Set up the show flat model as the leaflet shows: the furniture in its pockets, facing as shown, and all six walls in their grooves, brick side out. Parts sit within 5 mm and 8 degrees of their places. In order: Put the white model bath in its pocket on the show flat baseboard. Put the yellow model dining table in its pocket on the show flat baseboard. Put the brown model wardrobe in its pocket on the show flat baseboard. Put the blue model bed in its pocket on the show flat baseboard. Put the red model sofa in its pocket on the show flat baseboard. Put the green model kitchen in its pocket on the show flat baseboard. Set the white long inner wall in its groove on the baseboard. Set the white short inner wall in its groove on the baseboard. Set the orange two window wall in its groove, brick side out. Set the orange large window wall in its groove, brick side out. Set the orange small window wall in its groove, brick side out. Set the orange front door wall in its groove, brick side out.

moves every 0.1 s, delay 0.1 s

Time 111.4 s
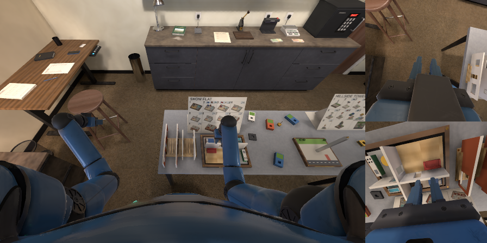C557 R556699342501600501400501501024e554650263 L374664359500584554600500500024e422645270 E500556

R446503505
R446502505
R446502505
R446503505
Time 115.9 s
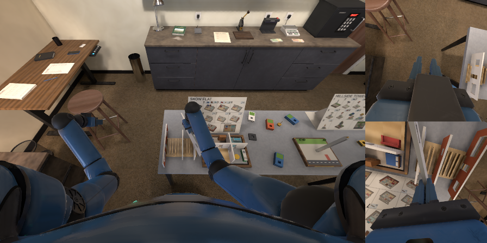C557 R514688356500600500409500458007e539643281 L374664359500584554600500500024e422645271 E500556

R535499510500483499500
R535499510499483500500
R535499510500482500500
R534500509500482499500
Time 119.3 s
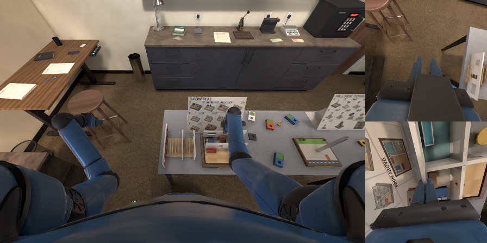C557 R576712368502600501499501400007e561639289 L374664359500584554600500500024e422645271 E500556

R500502500
R500503500
R501504500
R501504500500500501500
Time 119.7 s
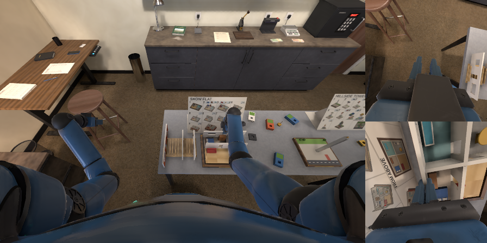C557 R576713368502600501499501400007e561639290 L374664359500584554600500500024e422645271 E500556

R500504500
R500504500500500501500
R500504500500500501500
R501504500500500501500
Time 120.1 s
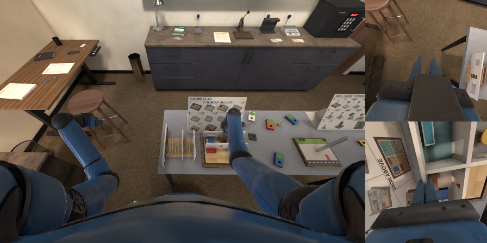C557 R576715368501600501499501400007e562638291 L374664359500584554600500500024e422645270 E500556

R501503500500500501500
hold
hold
R500500500500500500511
hold
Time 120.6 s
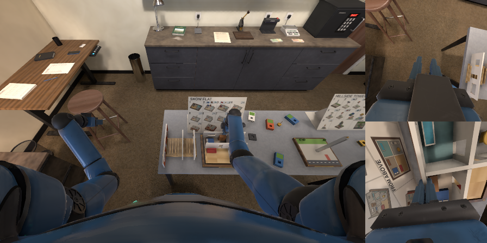C557 R577717368500600500499500400007e562638292 L374664359500584554600500500024e422645271 E500556

hold
hold
R499498499 L502500500
R499487499 L512503499499500500500
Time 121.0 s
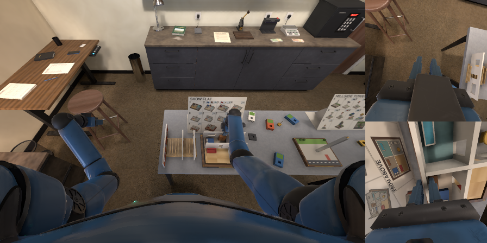C557 R577717368500600500499500400018e562638292 L374664359500584554600500500024e422645270 E500556

R499477499500502500506 L524506498497500500500
R498475498502508500500 L538510498496500500500
R496478497505514500500 L548513497495500500500
R494486496506517500500 L552513497494500500500
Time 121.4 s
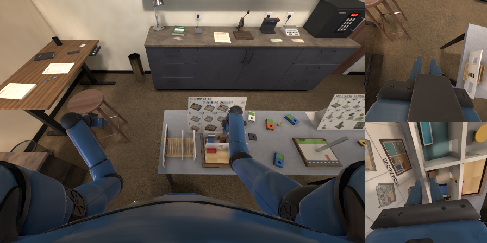C557 R576709368500600502493502400024e562640288 L384667358500586551600500500024e427647268 E500556

R493494495506518500500 L552513497494500500500
R493499493506518501500 L553515497494501500500
R493500490506518502500 L553515497494501500500
R493500487506518502500 L552514497494500499500
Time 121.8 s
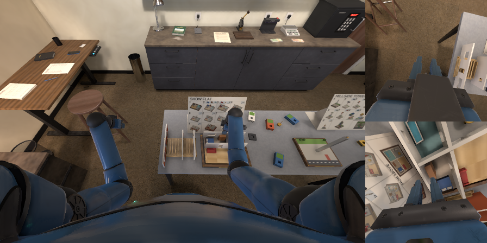C557 R573705365501599512464512407024e559646277 L410674357500591542600501499024e438650262 E500556

R493500484506517502500 L552514496494500499500
R493500481506517502500 L553514496494500500500
R494499478506517503500 L552514497494500500500
R494499476506517504500 L552514497494501499500
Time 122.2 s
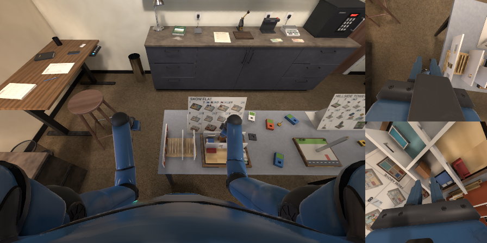C557 R570705358502598520443518420024e557649268 L431680355499594534600501500024e442651261 E500556

R494500474506517504500 L553513497494501499500
R493501472506517504500 L553514497494500500500
R493501469506517504500 L552514497494500500500
R494501466507517505500 L552513497494500499500
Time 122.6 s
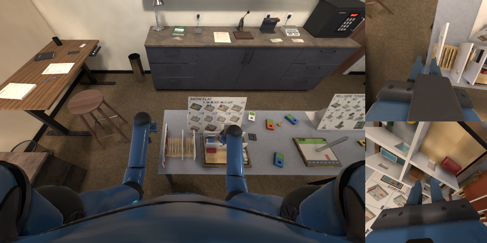C557 R567705345503595530421521442024e553653246 L457687354499597524600501499024e448650264 E500556

R493501464507517505500 L553513497494500499500
R493502461506517506500 L553513497494501499500
R493502459506516506500 L553513496494501499500
R494503457507516506500 L552513497494500499500
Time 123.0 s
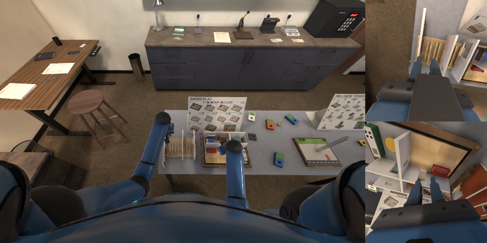C557 R564705331504593537409519464024e551652230 L478692353499599517600501499024e453649268 E500556

R494503455507516507500 L552513497494500499500
R494503454507515507500 L552514497495500499500
R494503455506514507500 L550515497495500500500
R495503463505512506500 L547517498495500500500
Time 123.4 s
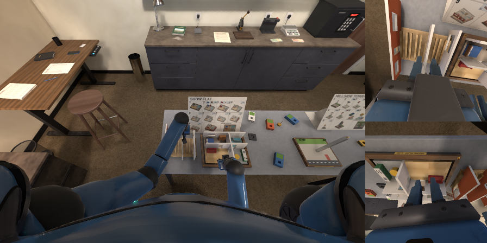C557 R561706311505589545401512489024e548645206 L501699351500600508600500499024e463644276 E500556

R496502474504508504500 L543518498495501499500
R498502486502504502500 L530519499
L516519500498500499500
L506512500
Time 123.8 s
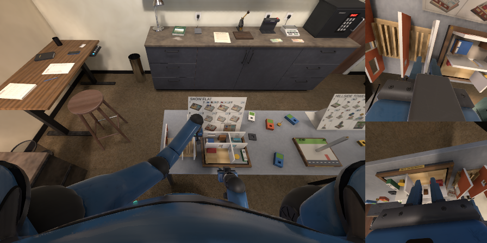C557 R559707299506586550400505503024e547638193 L519707350499600501600501498024e474638285 E500556

hold
hold
hold
hold
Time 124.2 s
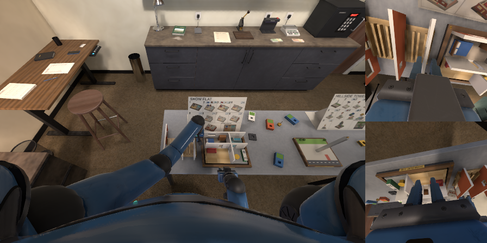C557 R560707299506587550400505503024e547637192 L521710350500600500600500498024e475636286 E500556

hold
L500510502
L500518503
L500518502
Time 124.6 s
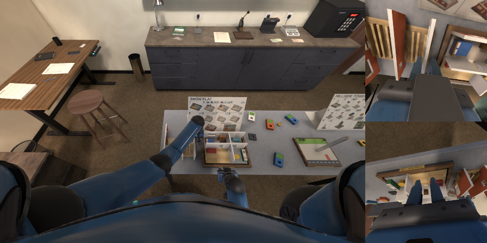C557 R560707299506587550400505503024e547638193 L520712350500600500600500498024e475636287 E500556

L500515501
L500508500
hold
L500500500
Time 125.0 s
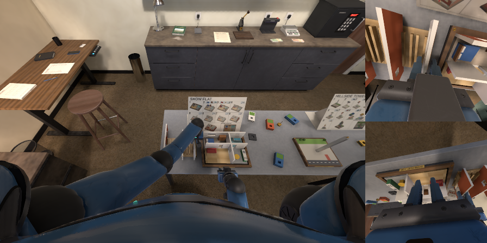C557 R560707299506587550400505503024e547638193 L520718351500600500600500498024e477634289 E500556

L500500500500500500476
hold
hold
hold
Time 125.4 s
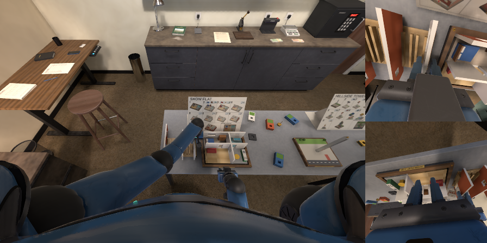C557 R560707299506587550400505503024e547638193 L521718351500600500600500498016e477633289 E500556

hold
hold
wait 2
L500488499
L500474499500501500500
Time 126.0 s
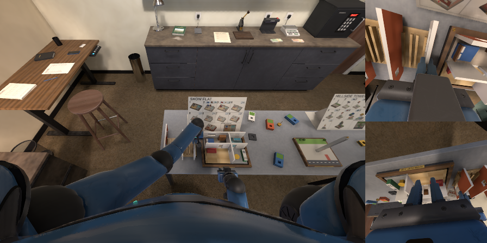C557 R560707299506587550400505503024e547638193 L521717351500600500600500498007e476634288 E500556

L500460499500505500500
L501453498500510500500
L502459498500514500500
L503470497499517500500
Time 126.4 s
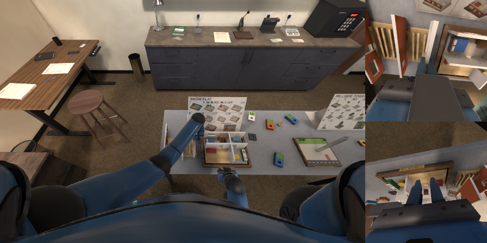C557 R560707299506587550400505503024e547638193 L521702350500600501600500491007e475637285 E500556

L503478497499519500500
L503484498500519500500
L503489497500519501500
L502492497500519501500
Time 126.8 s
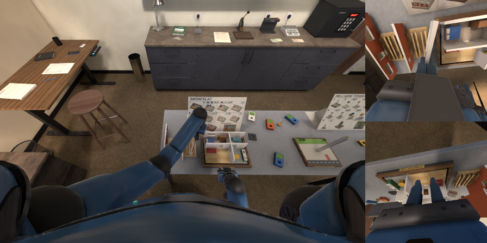C557 R560707299506587550400505503024e547638193 L522692349501600500593500464007e475637284 E500556

L502494497500519500500
L503497497499519500500
L503498497499518500500
L502499497500518500500
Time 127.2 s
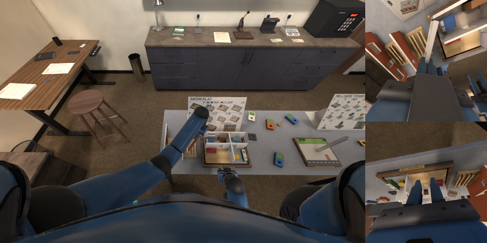C557 R560707299506587550400505503024e547638193 L523689348500600500579500438007e476637284 E500556

L502500497500519500500
L502500497500519500500
L503499497500519500500
L503499497500518500500
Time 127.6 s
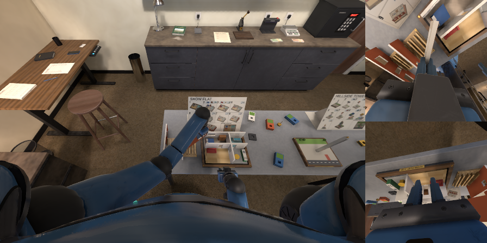C557 R560707299506587550400505503024e547638193 L524689347500600499558500418007e476637284 E500556

L503499497500518500500
L502500497500519500500
L502500497500519500500
L502500497500519500500
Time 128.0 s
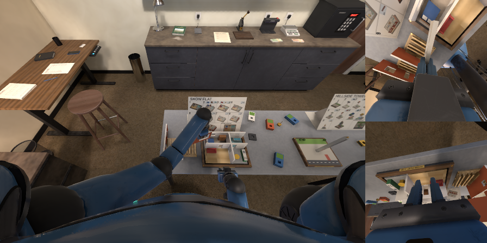C557 R560707299506587550400505503024e547638193 L525689345499600499532500405007e476637283 E500556

L503499497500519500500
L503499497500518500500
L502499497500518500500
L502500497500519500500
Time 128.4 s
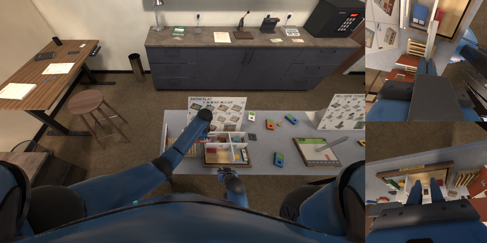C557 R560707299506587550400505503024e547638193 L527689344499600500504500400007e477637283 E500556

L503500498501519500500
L503500497501518501500
L502500497500518501500
L502500497500519500500
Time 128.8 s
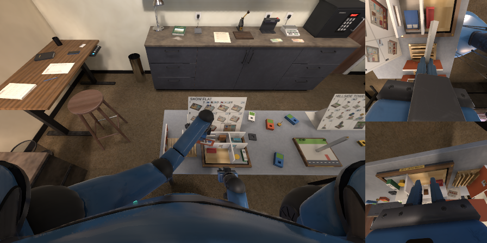C557 R560707299506587550400505503024e547638193 L528689343499600501475500403007e477638282 E500556

L502499497500519500500
L502499497500519500500
L502500498500518500500
L503500497500518500500
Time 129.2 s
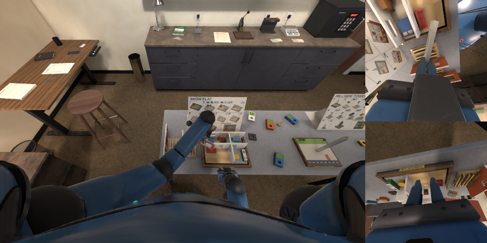C557 R560707299506587550400505503024e547638193 L529689342498600501448500415007e478638281 E500556

L503500497500519500500
L502500497500519500500
L502500497500518500500
L503500497501518500500
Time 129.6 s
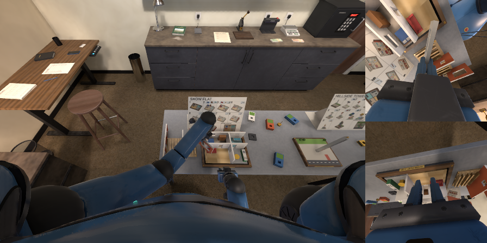C557 R560707299506587550400505503024e547638193 L530689341499600501426500433007e478638280 E500556

L503501498501518500500
L503502498500518500500
L503503498500518500500
L504504497500518500500
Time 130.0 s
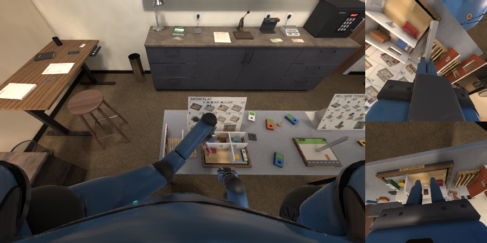C557 R560707299506587550400505503024e547638193 L531690340499600502410500456007e478638279 E500556

L504507497500517500500
L505509498500517500500
L506512498501517500500
L507518499501516500500
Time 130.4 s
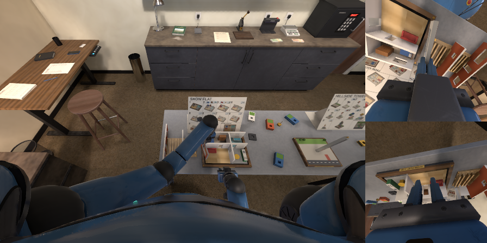C557 R560707299506587550400505503024e547638193 L533693338499600502402500482007e479638279 E500556

L508529500500511500500
L510536501500506500500
L509533502500503499500
L506524502
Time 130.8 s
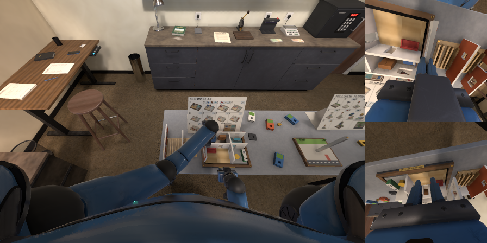C557 R560707299506587550400505503024e547638193 L537705338499600502400499500007e482636280 E500556

L503513501
L501506500501500500500
hold
hold
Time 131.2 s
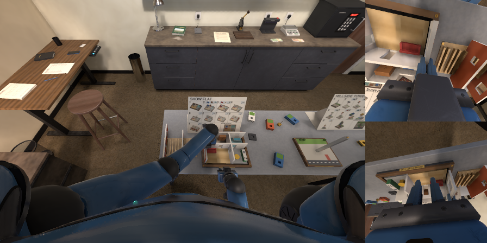C557 R560707299506587550400505503024e547638193 L538712339500600503400500501007e483634282 E500556

hold
hold
L501500500
L502500501
L502500501
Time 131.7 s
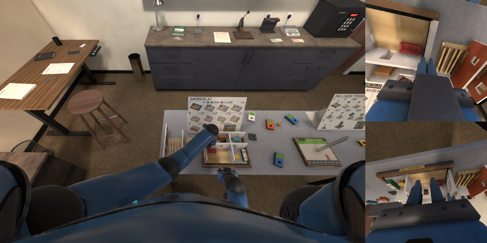C557 R560707299506587550400505503024e547638193 L539712339500600503400500501007e484634282 E500556

hold
L500501500
L500502500
L500502500
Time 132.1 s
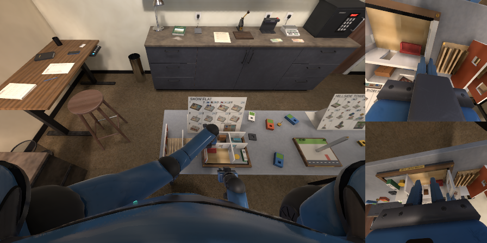C557 R560707299506587550400505503024e547638193 L539713339500600503400500501007e484634283 E500556

L500501500
L500502500
L500503500
L500504500
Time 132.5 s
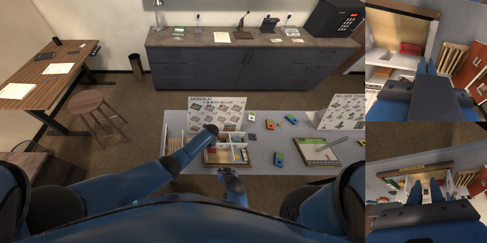C557 R560707299506587550400505503024e547638193 L539714339500600503400500501007e485633283 E500556

L500505500499500500500
L500504501
L500503501499500500500
L500504501499500500500
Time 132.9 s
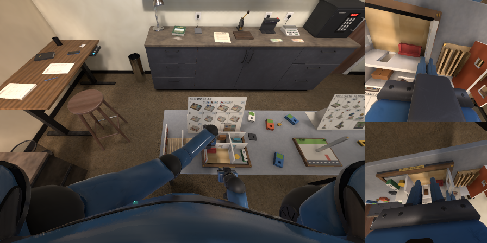C557 R560707299506587550400505503024e547638193 L539716339500600502400500501007e486632284 E500556

L500504501
hold
hold
L499501499500500500511
hold
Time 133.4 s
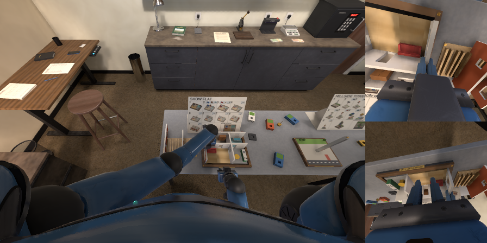C557 R560707299506587550400505503024e547638193 L539717340500600501400500501007e487631286 E500556

hold
L500501500
L501498500
L501487500
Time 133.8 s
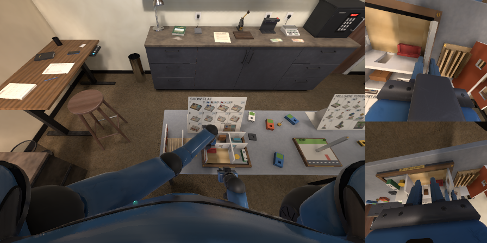C557 R560707299506587550400505503024e547638193 L539717340500600501400500501018e487631286 E500556

L499475500
L495463498
L489455496501499500500
L479456492503497501500
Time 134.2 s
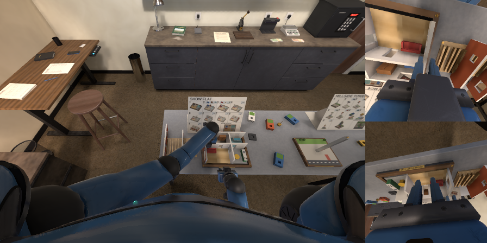C557 R559707299506587550400505503024e547638193 L538707339500600501400500501018e483634282 E500556

L470461488504496501540
L461470484505495501540
R498499501 L455480481506494501540
R491499507 L452490480507493501540
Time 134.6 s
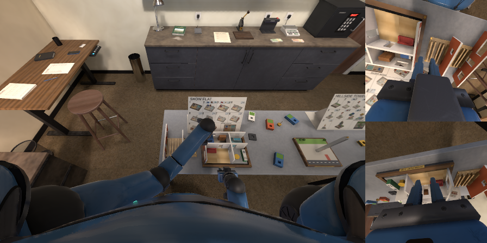C557 R559707299506587550400505503024e547638193 L526690335500600507400500495018e472643272 E500556

R481498515 L451496480507493501540
R471497523500500501500 L450499480507493501540
R464496529 L450499481507493500540
R460496533499500501500 L450500481507493500500
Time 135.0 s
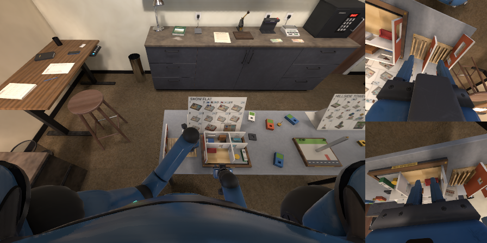C557 R552707305506586550400505503024e559641198 L505687326498598518401501485068e456651257 E500556

R459495533499499501500 L450500480507494500500
R458495533500499501500 L450499480507494500500
R458495533500500502500 L450499480508493499500
R459495532 L451499480508493499500
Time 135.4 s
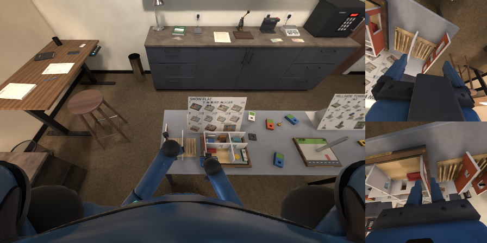C557 R534705320504587550400504502024e564649218 L483686317497596529403504476094e441652237 E500556

R459496532 L451498480507494499500
R460497532500499501500 L451498480507494499500
R461498532499499502500 L451499480508494499500
R463500530 L454499481508494499500
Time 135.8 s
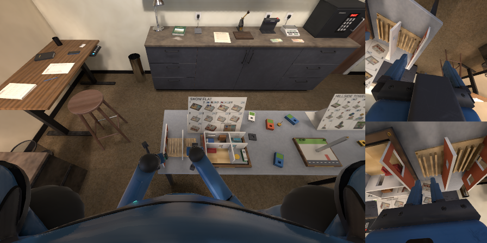C557 R516703335503587550400502502024e556653238 L461686308496592539406510467094e433647214 E500556

R466503527 L457498482507494499500
R475509519500499501500 L464498486506495499500
R486513511 L474499490505496500500
R494510505 L486499494
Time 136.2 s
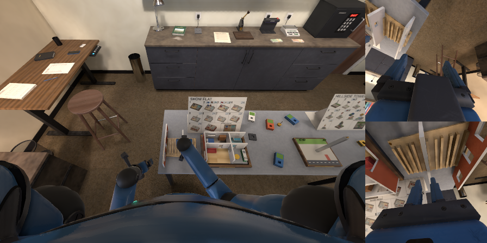C557 R501705346502587549400501502024e547652252 L443685301495588548409516461094e445638193 E500556

hold
L499500500500500500500
hold
hold
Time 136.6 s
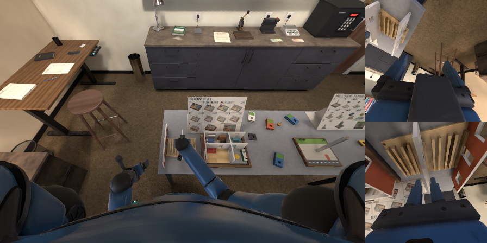C557 R499708347501587549400500501024e545652254 L439685299494586550410517460094e451636191 E500556

hold
hold
R500509500
R500518500
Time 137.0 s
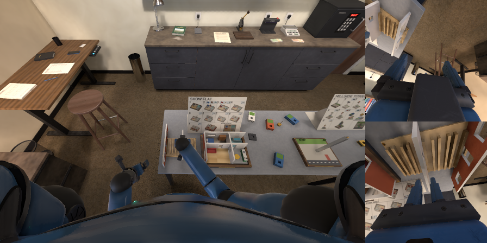C557 R499708347501587549400500501024e545652254 L439685299494587550410517460094e451636191 E500556

R500519500
R500515500501500501500
R500508499
R500502499500500500500
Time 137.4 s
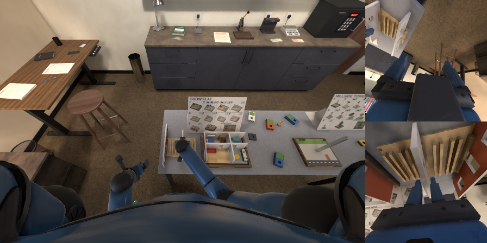C557 R500716347500587549400500501024e545652254 L439685299494587550410517460094e451636191 E500556

hold
R500500500500500500476
hold
hold
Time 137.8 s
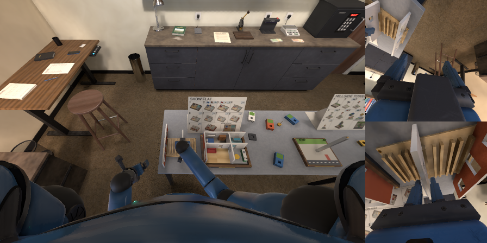C557 R499716347500587549400500501024e545652254 L439685299494587550410517460094e451636191 E500556

hold
hold
hold
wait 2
R500488500
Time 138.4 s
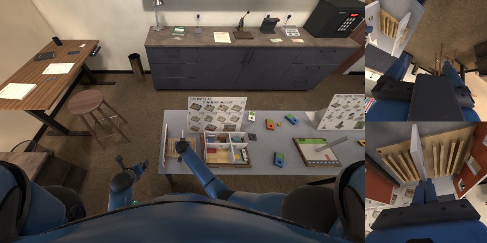C557 R499716347500587549400500501007e545652254 L439685299494587550410517460094e451636191 E500556

R500475500
R500462500
R500453500
R503450500
